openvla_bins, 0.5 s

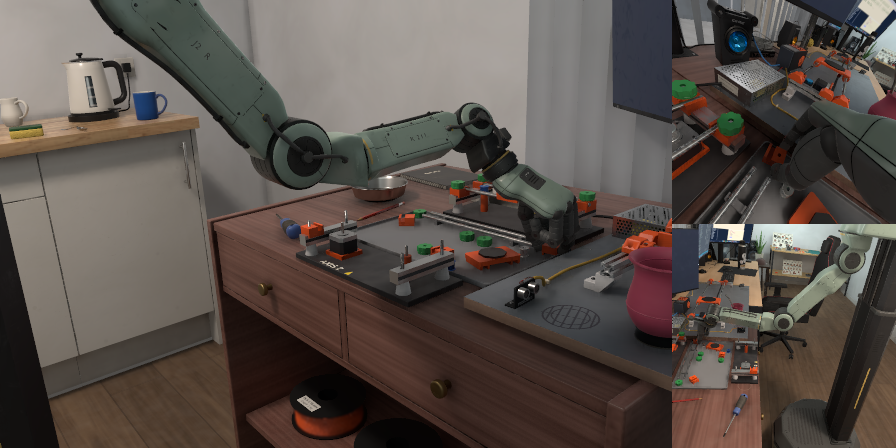R 387 38 1103, 24 85 47, 74 15 -65, 12, tips 20 34 148, 21 77 150, 8 53 86, -13 48 77. Base. Camera 412, -6 -95 -30

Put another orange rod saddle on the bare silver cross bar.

123 121 124 128 128 128 0 129 132 126 129 124 127 128 128 123 128 129 125 128 128 128
